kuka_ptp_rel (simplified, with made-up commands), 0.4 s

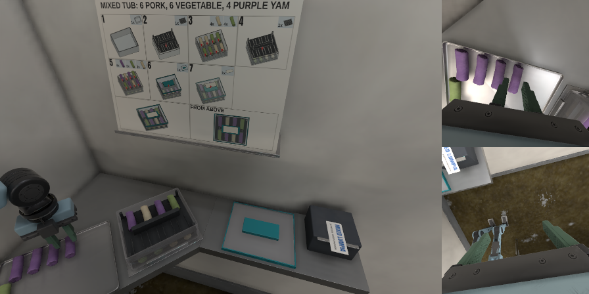R joints 9 113 9 134 105 -72 46, 328 -362 1023, 0 0 -100, 0 -100 0, 110. L joints 73 86 -74 103 82 -70 65, 374 522 846, -1 0 -100, 73 -69 -1, 28. Torso joints 453. Base. Head 14 35. Camera 171 21 1386, 80 20 -57, 24 -97 0

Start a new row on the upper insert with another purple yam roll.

R: PTP_REL {A1 0.06, A2 -0.02, A3 -0.03, A4 0.04, A5 0.00, A6 -0.02, A7 0.02}
L: PTP_REL {A1 -1.50, A2 -1.38, A3 -0.78, A4 -1.68, A5 -0.93, A6 2.17, A7 -0.08}
